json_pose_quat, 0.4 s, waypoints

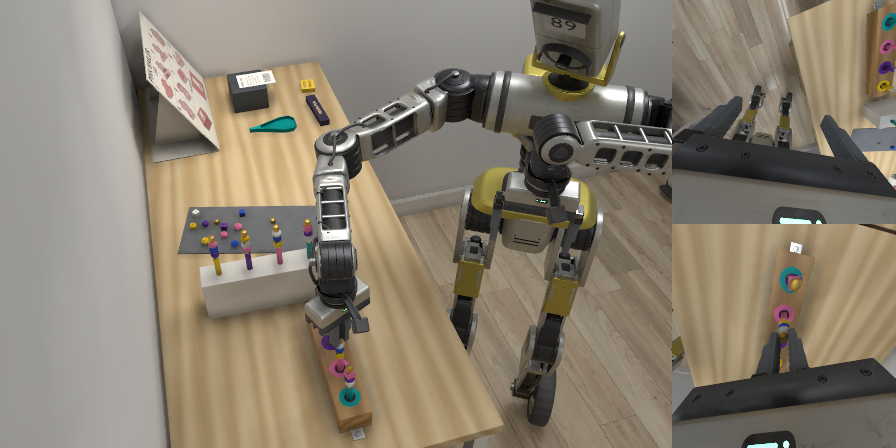R 558 -332 154, 0 1 -100, 83 -56 -1, 12. L 402 -33 340, 0 0 -100, 0 -100 0, 110. Base. Camera 1224 -125 1113, -69 -21 -69, -28 96 -2
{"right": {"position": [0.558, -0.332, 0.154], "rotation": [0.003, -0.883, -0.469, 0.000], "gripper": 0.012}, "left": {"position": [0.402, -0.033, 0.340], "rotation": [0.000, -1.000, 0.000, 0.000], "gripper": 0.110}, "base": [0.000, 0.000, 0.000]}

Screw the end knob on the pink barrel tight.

{"right": {"position": [0.558, -0.333, 0.154], "rotation": [0.003, -0.884, -0.468, 0.000], "gripper": 0.011}}
